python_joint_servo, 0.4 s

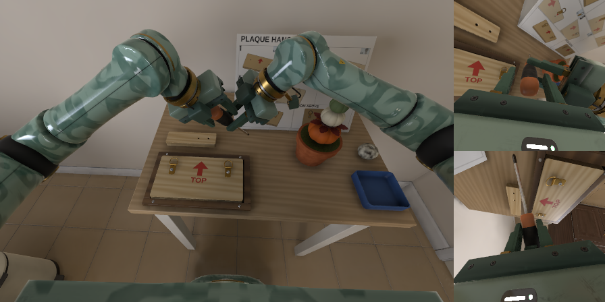R joints 75 28 -67 99 -119 84 110, 489 1 173, 5 59 -80, -93 -26 -25, 29. L joints 66 28 -54 117 92 -102 -64, 477 23 199, 34 -49 -80, 9 -83 54, 56. Torso joints 338. Base. Head 1 54. Camera 140 2 515, 59 1 -80, 2 -100 0
right.servo_j([1.317, 0.488, -1.163, 1.733, -2.075, 1.464, 1.922])
right.gripper.move(0.029)
left.servo_j([1.153, 0.487, -0.946, 2.049, 1.600, -1.775, -1.110])
left.gripper.move(0.056)
torso.move(0.338)
base.move(0.000, 0.000, 0.000)
head.move(0.024, 0.935)

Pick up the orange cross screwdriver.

right.gripper.move(0.019)
left.servo_j([1.152, 0.487, -0.947, 2.051, 1.598, -1.775, -1.108])
left.gripper.move(0.016)
